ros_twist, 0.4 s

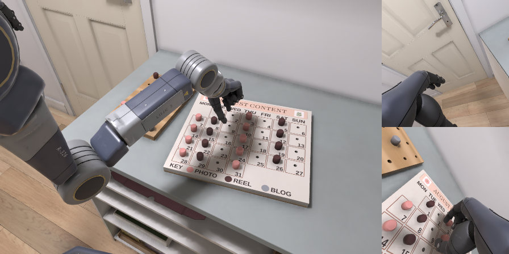R 497 -436 836, -3 -30 -96, 100 -10 0, 21, tips 15 21 124, 15 72 126, 6 43 74, -10 40 66, -22 39 59. L 514 207 1006, 0 0 -100, -100 0 0, 96, tips 15 12 123, 21 -106 124, 4 -106 125, -13 -107 122, -28 -104 102. Base. Camera -80 -486 1353, 69 18 -70, 23 -97 -3

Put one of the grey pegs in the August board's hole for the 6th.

right_twist: {linear: {x: 0.129, y: 0.188, z: 0.001}, angular: {x: 0.00, y: -0.02, z: -0.17}}
right_gripper: {position: 0.021}
right_thumb: {thumb_x: 0.000, thumb_y: 0.000, thumb_z: 0.000}
right_index: {index_x: 0.000, index_y: 0.000, index_z: 0.000}
right_middle: {middle_x: 0.000, middle_y: 0.000, middle_z: 0.000}
right_ring: {ring_x: 0.000, ring_y: 0.000, ring_z: 0.000}
right_little: {little_x: 0.000, little_y: 0.000, little_z: 0.000}
left_twist: {linear: {x: 0.000, y: 0.000, z: 0.000}, angular: {x: 0.00, y: 0.00, z: 0.00}}
left_gripper: {position: 0.096}
left_thumb: {thumb_x: 0.000, thumb_y: 0.000, thumb_z: 0.000}
left_index: {index_x: 0.000, index_y: 0.000, index_z: 0.000}
left_middle: {middle_x: 0.000, middle_y: 0.000, middle_z: 0.000}
left_ring: {ring_x: 0.000, ring_y: 0.000, ring_z: 0.000}
left_little: {little_x: 0.000, little_y: 0.000, little_z: 0.000}
cmd_vel: {linear: {x: 0.000, y: 0.000}, angular: {z: 0.000}}
